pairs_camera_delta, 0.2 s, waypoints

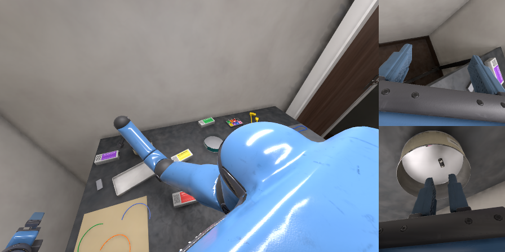R -331 101 816, 0 51 86, -98 -15 9, 24. L -557 368 435, -64 10 76, 26 -90 34, 94. Base. Head -46 41. Camera 694, 0 -75 -66

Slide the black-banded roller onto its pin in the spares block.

R: position x=-2 y=-2 z=-4 rotation rx=+2.4 ry=-4.0 rz=-8.0 | L: position x=+0 y=+0 z=+1 | base forward=+0 left=+0 turn_left=+0.0 | head pan=+1.0 tilt=+0.3
